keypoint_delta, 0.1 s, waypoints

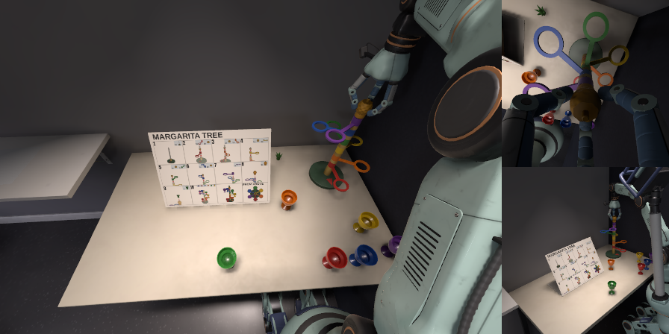R 342 304 473, 0 100 0, 98 0 -19, 37, tips 0 -26 147, 23 13 147, -23 14 148. Base. Camera 666, 0 79 62, 100 0 0

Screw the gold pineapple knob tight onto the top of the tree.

R500499499539501525463500474t500509496i489496496m510493496 B500500500
